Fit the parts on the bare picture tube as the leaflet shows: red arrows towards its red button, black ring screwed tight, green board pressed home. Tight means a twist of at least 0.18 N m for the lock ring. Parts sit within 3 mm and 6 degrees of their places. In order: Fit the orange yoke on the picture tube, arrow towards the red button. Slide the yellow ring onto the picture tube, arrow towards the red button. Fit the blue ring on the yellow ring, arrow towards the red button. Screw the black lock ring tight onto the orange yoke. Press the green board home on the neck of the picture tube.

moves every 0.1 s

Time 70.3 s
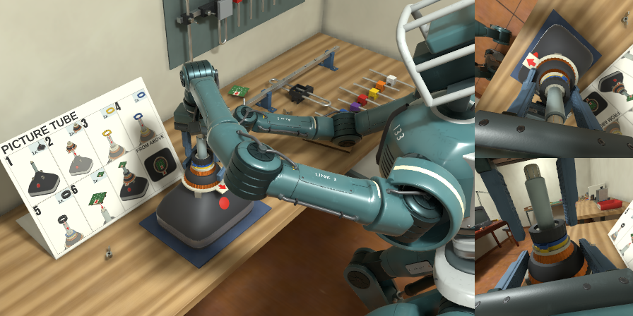C539 R475711495455508411411500545084e572724556 L476701497501600500404501527060e504652428

L499501500500501500496
hold
L500500500500500500497
hold
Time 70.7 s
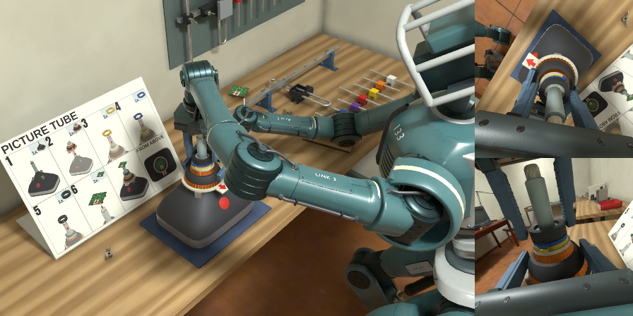C539 R475711495455508411411500545084e572724556 L476701497501600500404501528053e504652428

L499500500500500500497
hold
R500505500501500499497 L500501500500500500497
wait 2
L500501500500512500500
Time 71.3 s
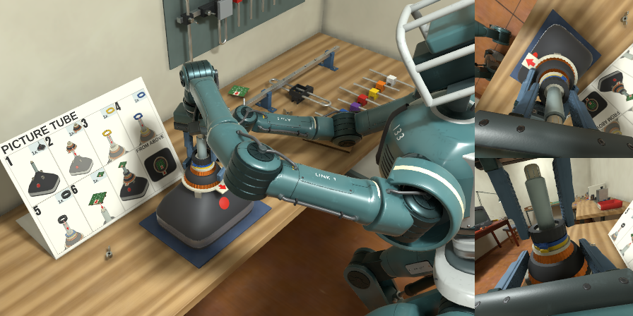C539 R475711495455508411411500545084e572724556 L476701497501600500404501528049e504652428

L500501500500534499500
L500501500499551499500
L500501500499556500500
L500501500500557500500
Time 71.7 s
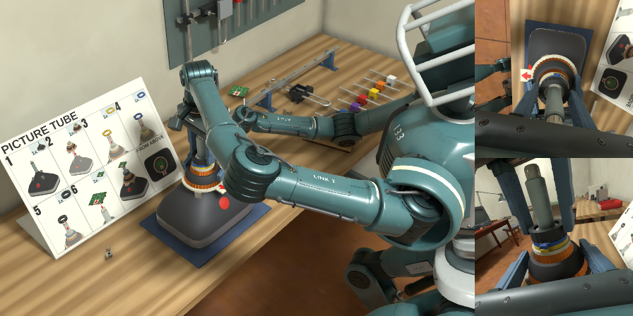C539 R475711495455508411411500545084e572724556 L476701496501600500439501579049e503655428

L500501500500557499500
L499501500499556499500e500501501
L499501500499557499500
L499501500499557499500
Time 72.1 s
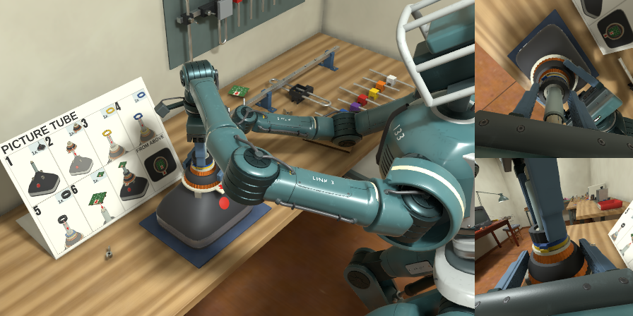C539 R475711495455508411411500545084e572724556 L476701496501600499516501599049e503656428

L499500500500558500500
L499500501500557500500
L499500501500557500500
L499500501499557500500
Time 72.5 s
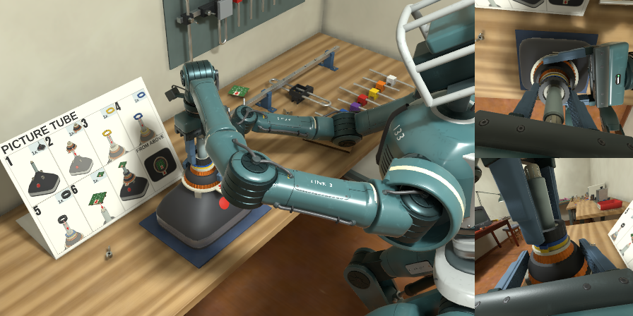C539 R475711495455508411411500545084e572724556 L476701496500600499584500554049e502658428

L500500501499557500500
L500500501500557499500
L500500501500556499500
L500500501500557499500
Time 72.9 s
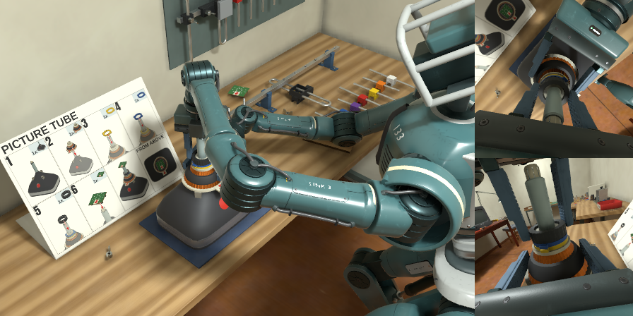C539 R475711495455508411411500545084e572724556 L475701496500600499597500475049e502660429

L500500501500557499500
L500500501500557499500e500500499
L500500501500557499500
L500500500500557500500
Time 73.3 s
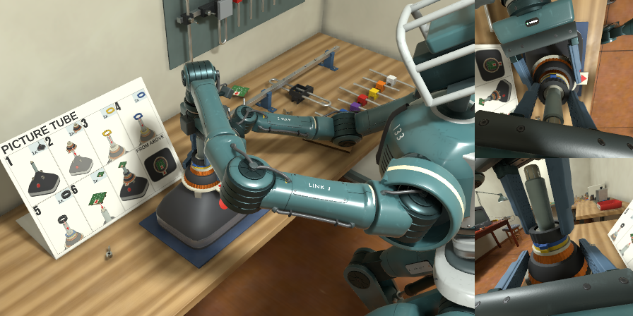C539 R475711495454507411411500546084e572724556 L476701496500600500548500412049e501661428

R500506499501500499497 L499501500500558500500
R500506499501500499497 L500501501499545500496
R500506500501499499497 L500501501500523500508
R500506500501499499497
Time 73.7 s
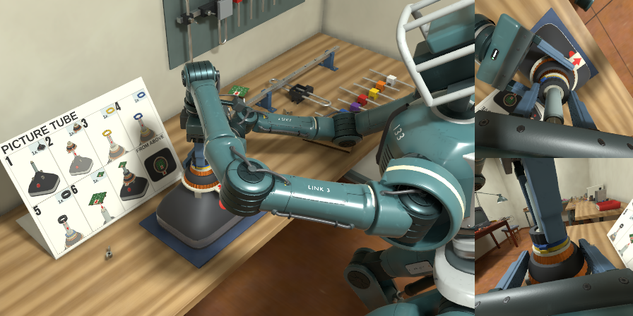C539 R475710495454507412411500546083e572724556 L476701496499600500489500401049e501662428

R500506499502499499497
hold
R500506499501499499497
hold
